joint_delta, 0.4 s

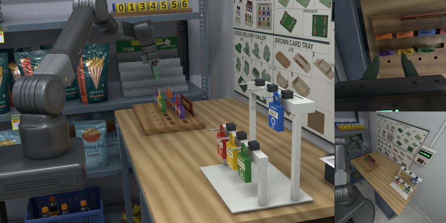R joints -59 63 38 -9 74 62, 519 573 156, 17 -1 -98, -1 -100 1, 48. Torso joints 525. Base. Camera 200 -1248 504, 19 95 -27, 98 -21 -6

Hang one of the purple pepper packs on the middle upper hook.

R491534470500495509500 B500500500
